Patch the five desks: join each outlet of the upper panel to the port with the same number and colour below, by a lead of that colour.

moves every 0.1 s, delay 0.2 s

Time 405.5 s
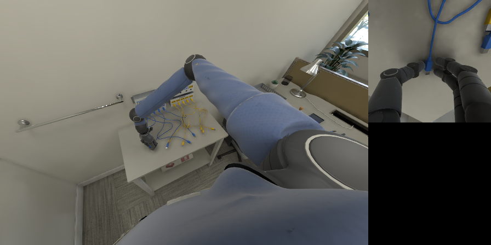C552 R435725371500600500591500458021t500477676i515522678m485521678e519574395 E473551

Rt500503500i500496500m500496500
R500503499t500504500i500495500
R500502499m500496500
Rt500504500i500496500m500496500
Rt500504500i500495500m500496500
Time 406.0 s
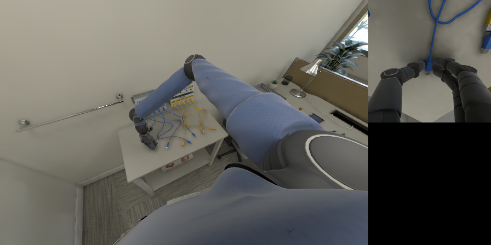C552 R435724372500600500591500458017t500479676i515519678m485518678e520574395 E473551

R501502498t500499500i500501500m500496500
Rt500501500i500499500m500499500
Rt500504499i500498499m500498499
Rt500508497i500495498m500497498
R501501498t500511496i500492497m500494497
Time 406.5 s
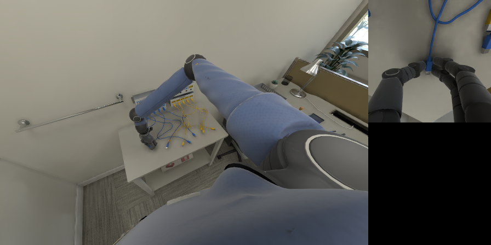C552 R435724371500600500591500458014t500480676i515517678m485515678e520574395 E473551

R501496498t500516494i500489496m500489496
R501490498t500516494i500488496m500489496
R500486499
R500486498m500489496
R499491498
